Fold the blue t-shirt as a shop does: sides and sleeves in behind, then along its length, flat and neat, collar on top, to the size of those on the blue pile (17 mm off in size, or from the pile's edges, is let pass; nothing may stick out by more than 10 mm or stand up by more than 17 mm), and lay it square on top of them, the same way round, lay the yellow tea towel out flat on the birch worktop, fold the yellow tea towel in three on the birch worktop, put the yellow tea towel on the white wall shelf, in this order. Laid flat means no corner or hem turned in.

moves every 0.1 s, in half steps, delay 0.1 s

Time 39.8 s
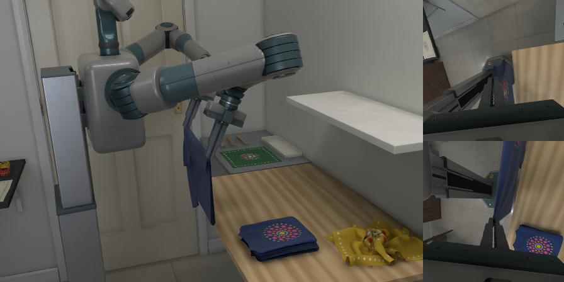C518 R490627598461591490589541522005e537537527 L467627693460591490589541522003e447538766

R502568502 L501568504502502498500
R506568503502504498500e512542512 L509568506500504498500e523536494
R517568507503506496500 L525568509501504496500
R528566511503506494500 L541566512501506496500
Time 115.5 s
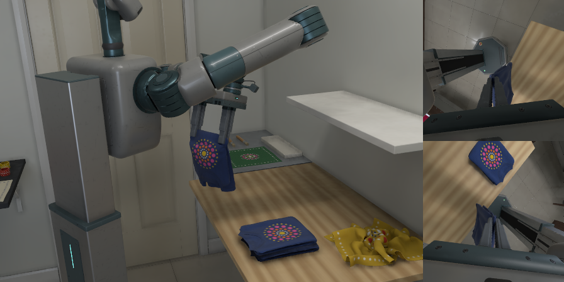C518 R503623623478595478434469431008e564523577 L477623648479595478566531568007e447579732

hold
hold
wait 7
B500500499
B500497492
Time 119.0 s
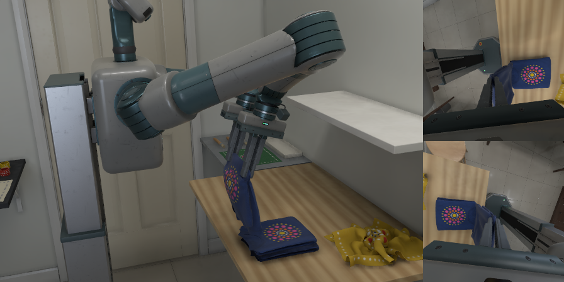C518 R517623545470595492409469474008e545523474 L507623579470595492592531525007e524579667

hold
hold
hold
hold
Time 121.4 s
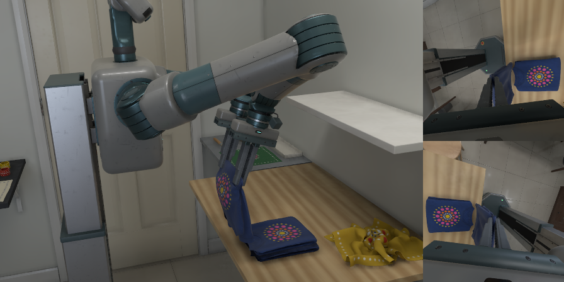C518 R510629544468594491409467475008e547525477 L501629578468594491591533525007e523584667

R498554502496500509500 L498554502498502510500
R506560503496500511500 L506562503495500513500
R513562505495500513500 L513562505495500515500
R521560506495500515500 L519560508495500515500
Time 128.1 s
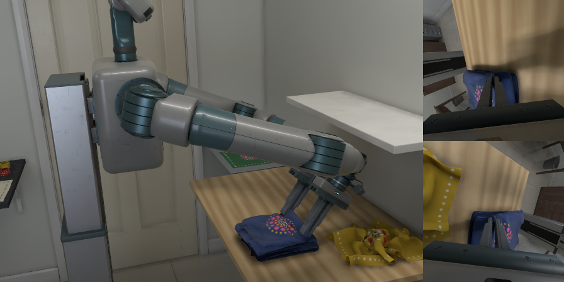C518 R561678557445582484421443478008e557592501 L551678591445582485579557522007e521605651

R467474492508500477500 L467474492504500476500
R457464490509500475500 L459464490505500474500
R451454489507500475500 L453454489507500475500
R447448488506500479500 L447448488506500479500
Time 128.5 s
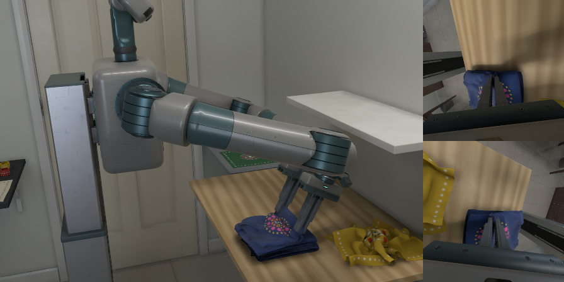C518 R555674556458590487414456476008e556587490 L546674590458590488587544524007e519604661

R445444488505500483500 L445444488505500483500e495474536
R445442488505500487500 L445442488502500488500e499470528
R445438488504500489500 L445440490502500490500
R445438488504500491500 L445438490502500490500
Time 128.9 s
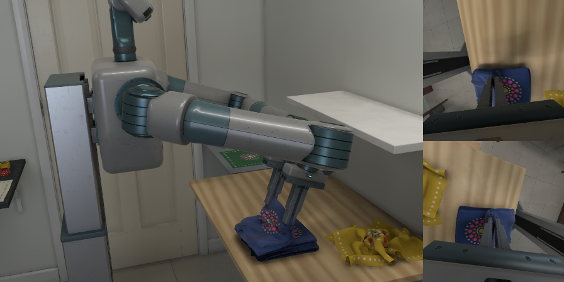C518 R547665554468594490409466475008e555580480 L537665588468594491591533525007e518599668

R447438488503500492500 L445440490503500492500
R451442489501500494500 L449440491503500494500
R453444489501500496500 L453444489501502496500
R459448490501500496500 L459450490501502496500
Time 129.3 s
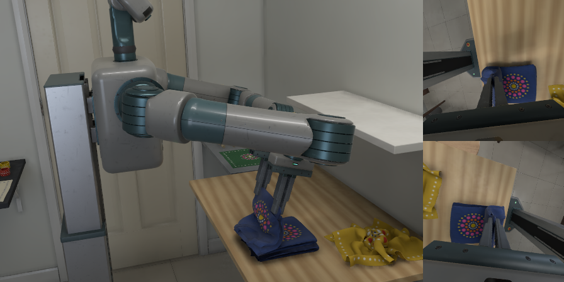C518 R538655552472596492408471474008e554574474 L529655586473596492592528526007e518594671

R463452491 L463454493
R467458494501500496500 L467458494500500498500
R471462495 L471462495500500498500
R474468497e502458500 L474468495
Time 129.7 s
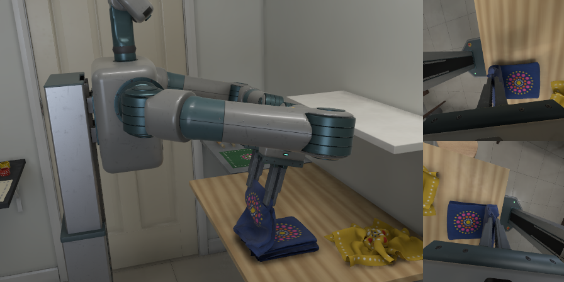C518 R532647550475596493407474474008e553570472 L523647585474596493593527525007e519591671

R480474498e503438507 L480474496500500498500e504490499
R488482500e505444507 L486484499e505488497
Re501468504 L492492501e502496500
R496496499
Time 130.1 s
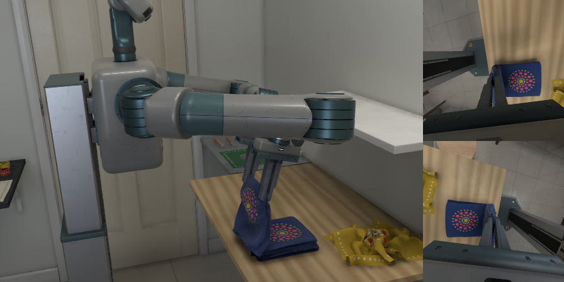C518 R530643550475596493407474474008e553562472 L520644584475597493593526526007e520589671

R498498500
hold
R498498502500500498500 L498498502
hold
hold
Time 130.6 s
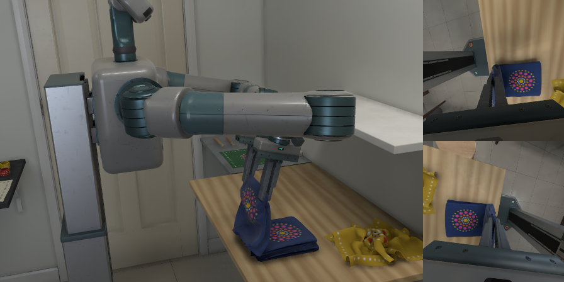C518 R530643550475596493407474474008e553561472 L520643584475597493593526526007e520588671

hold
R502504500 L502504502
R506510501 L506510503
R511516504 L509516506
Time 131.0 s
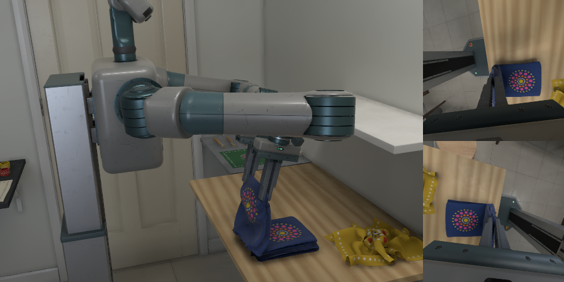C518 R530644550475597493407474474008e553561472 L520644584475597493593526526007e520588671

R515520505 L513520506
R517524505 L517524507
R519528506 L521528508
R523534506 L523532508
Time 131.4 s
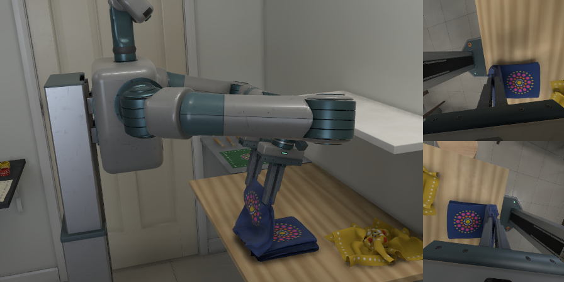C518 R533647551475597493407474474008e553563473 L523648585475597493593526526007e519590672

R525536507 L524536511
R529540507 L528540511
R531542510 L530544512
R535546510500500500500 L534546512500500502500
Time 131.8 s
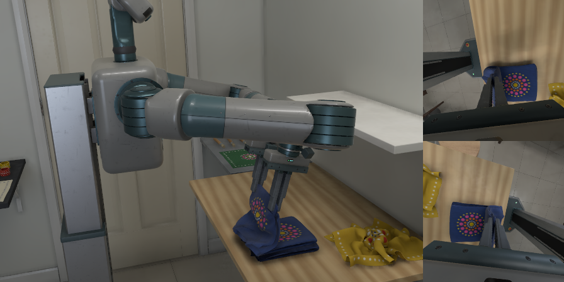C518 R537654552475596493407474474008e554566474 L528654586475597493593526526007e519593672

R537548509500500502500 L537548511499500504500
R539550509497500504500 L539550511499500504500
R539552509497500506500 L539552511499500504500
R541552512497500506500 L541552512499500506500
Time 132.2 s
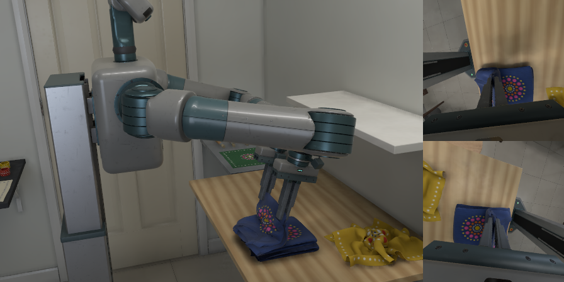C518 R544662553472596492408471474008e555572477 L534662588472596492592529525007e518597671

R541550512499500506500 L540550514497500506500
R543548512498500510500 L541548512496500509500
R543544512495500513500 L543546512495500513500
R544542512493500517500 L543542512494500519500
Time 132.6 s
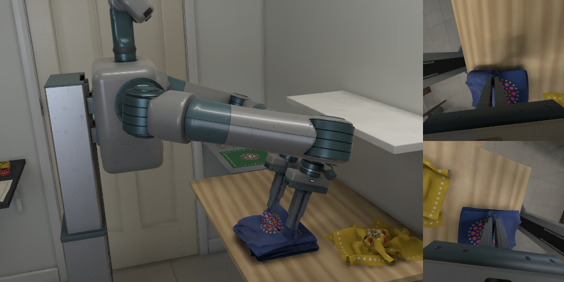C518 R551671555467594491410466474008e556577482 L541671590467594491591534525007e517601668

R543538512492500519500 L543538512494500521500
R537530511494500519500 L537530511494500521500
R531522510494500519500 L531522510494500519500
R525514507494500519500 L525514509495500517500
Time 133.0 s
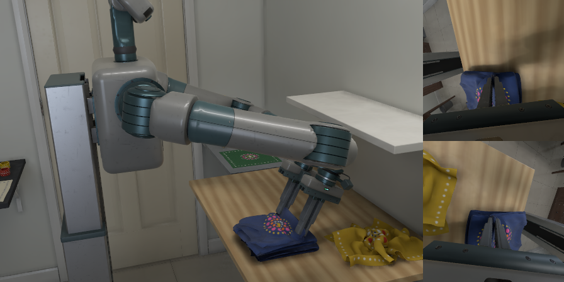C518 R558677557456589487415454476008e557584492 L549677591455588488585547523007e519604660

R521510506495500517500 L521510508495500517500
R519508506495500515500 L519506508495500517500
R517506505495500515500 L515504505495500515500
R513506505495500513500 L511504504495500513500
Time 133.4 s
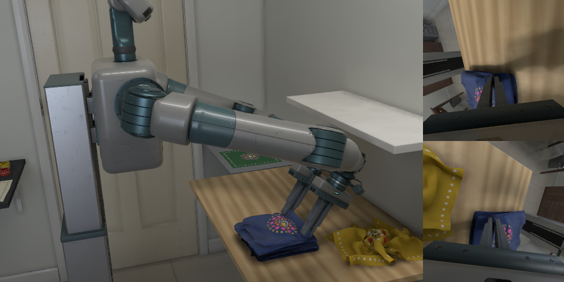C518 R562679558446582485421443478008e558588500 L553679592445582485579557522007e521605652

R511504504495500513500 L509504504497500514500
R508504503496500509500 L508504503498500512500
R506504503496500509500 L504502503498500510500
R504504501497500506500 L502500502499500508500
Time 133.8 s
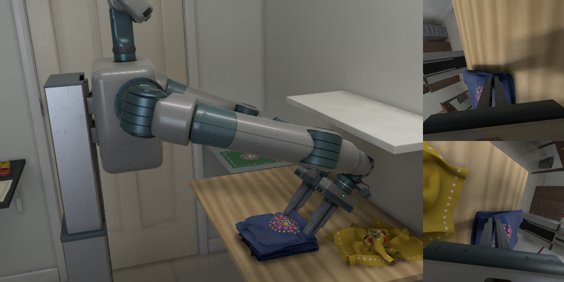C518 R564679558438577483426436479008e557592508 L554680593439577483574564520007e522606644

R502502500497500506500 L499500504499500506500
L500500502
hold
hold
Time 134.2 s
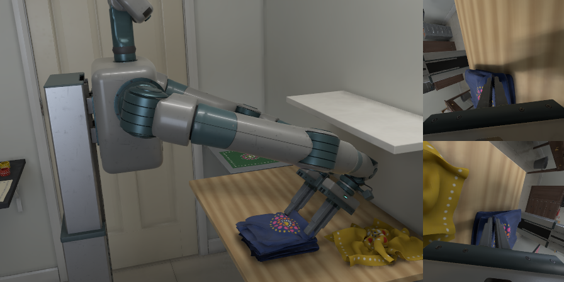C518 R564679558435574482429433480008e557593512 L555680593435574482571567520007e523606639

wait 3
R502502500 L502500502
R504500501 L505498505
R506500501 L509498506
R506500501 L509498506
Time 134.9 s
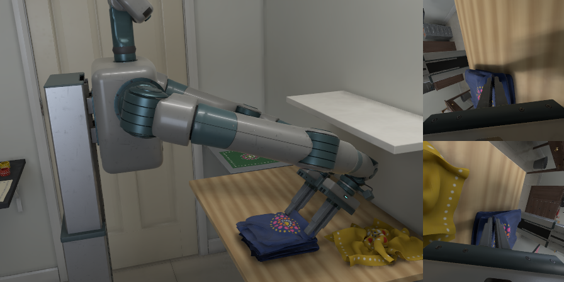C518 R564679558435574482429433481008e557593512 L555679593435574482571567520007e523605638

R502498500 L506496503
R498496500500500498510 L498496502500500500507
R494494499500500498506 L494494501
R492494499 L490492500500500500506
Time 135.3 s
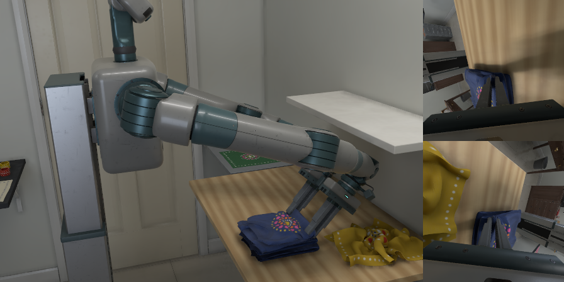C518 R565679558435574482429433480018e557593513 L557679593436574482572567520014e524605636

R490492498500500498505 L488490498
R492492499500500500511 L488492498500500498504
R492492499
L494496501500500500500
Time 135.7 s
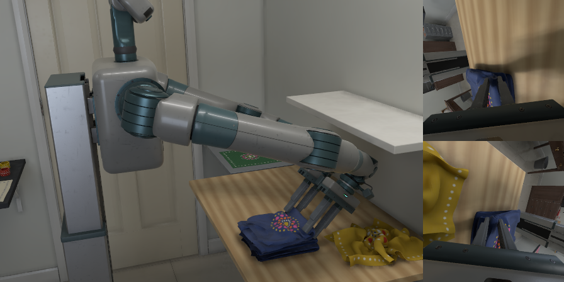C518 R564678558436574482428433480026e557592511 L556678593435574482571567520024e523605639

R499496494 L494496509
R503498484 L491498517
R505498472 L489498528
R507498463 L485498538e496498532
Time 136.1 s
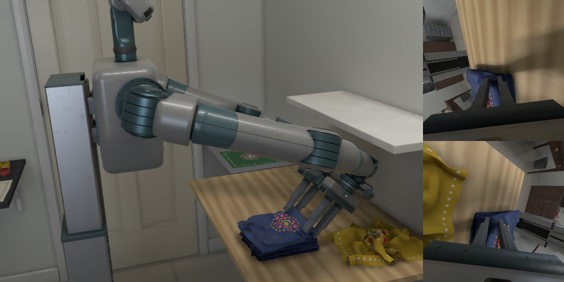C518 R564678557435574482429433480025e557592510 L555678594436574482572567520024e523605640

R508498457 L484496544
R508498457 L485498546
R506498469 L488498532
hold
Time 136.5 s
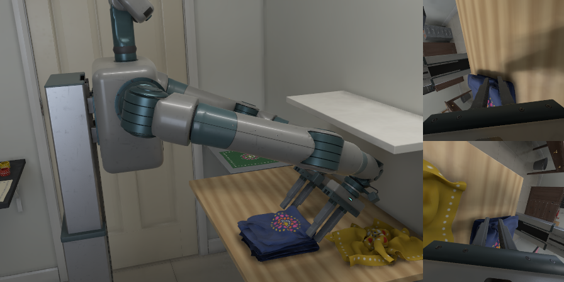C518 R566678550435574482429433480025e557592505 L553678601436574482572567520024e522605648

hold
hold
hold
hold
R489498496499500492500 L487496502503500494500
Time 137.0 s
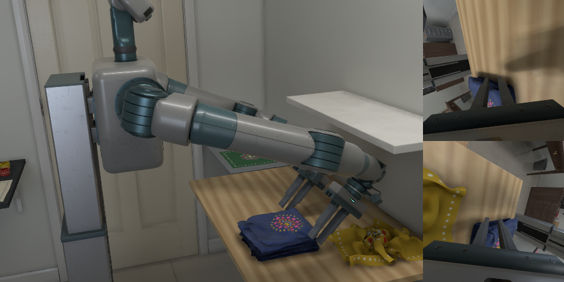C518 R567678548435574482429433480025e557591504 L553678603436574482572567520024e521605650

R481496490501502486503 L477494502506498489503
R473492483502504480500 L467494504510496481500
R469490482504506478500 L461492503510494479500
R467490482504506476500e493464426 L459492503510494477500
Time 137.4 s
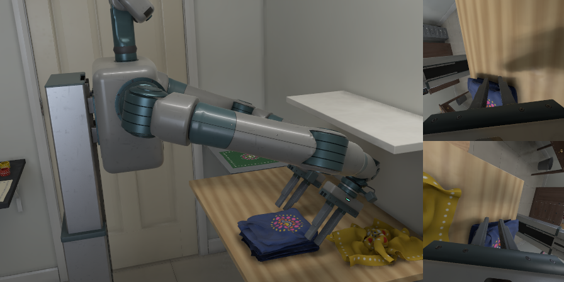C518 R564678546441579483423439481028e557589497 L550678603441579484576561523027e519605657

R467492482505506474500 L459490501510494477503
R466490486508500477500 L460490499510490479500
R466490488512494480503 L462490495510486481500e480490551
R463490489513484484500 L463490493509480485500
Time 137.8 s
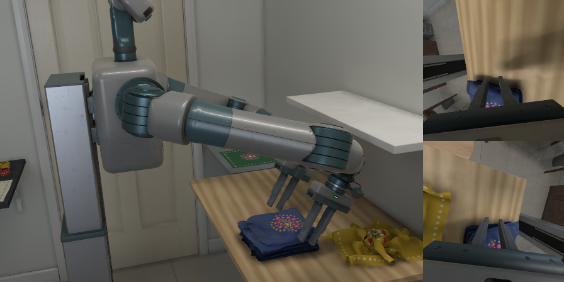C518 R559676544453587487415451481028e555583484 L543676603453587487582549530030e515605669

R463488491515476486500 L463490491508476487500
R463488491516470489500 L463488491510474490500
R463488493518468489500 L463488491510472490503
R463486491518466489500 L463486491508470489500
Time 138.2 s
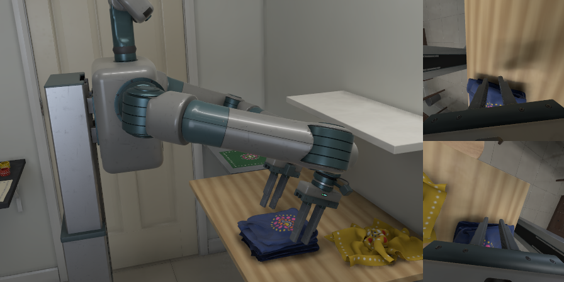C518 R553675542462592489415461465031e553580476 L537675602462592487580540544030e512604677

R463486491520466490503 L463488491508470489500
R463486491520464490500 L463486491508468487500
R463486491520464490500 L463488491510468488500
R465486491521462488500 L465488490510468488500
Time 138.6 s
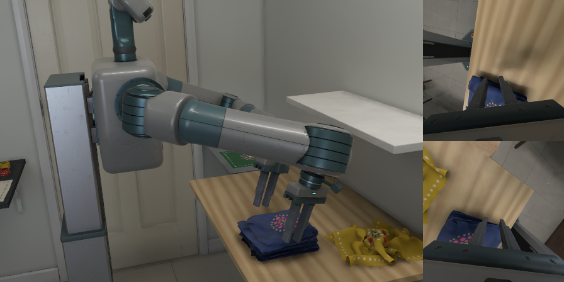C518 R547673540470595493422472444034e551578468 L532673600471595486574531560033e509603682

R467488492521462488500 L467488490510468488503
R471490493521462488500 L469490492510466488500
R471490495521462488500 L471490493510466488500
R472492495518460489500e484490466 L473492493508464491500
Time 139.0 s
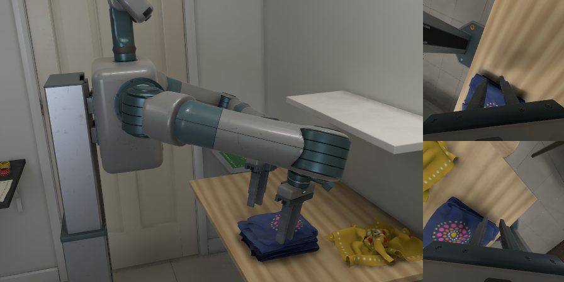C518 R542671539479598499435485426034e547577461 L526671598481597487562522575036e507604685

R474492495514460490503e488492475 L475492491505462495500
R476494496512458490500e491496484 L477494494503460496500
R476494498510458490500e492498486 L479494494503458496500
R476494498510458490500e492500488 L479494494503458496500
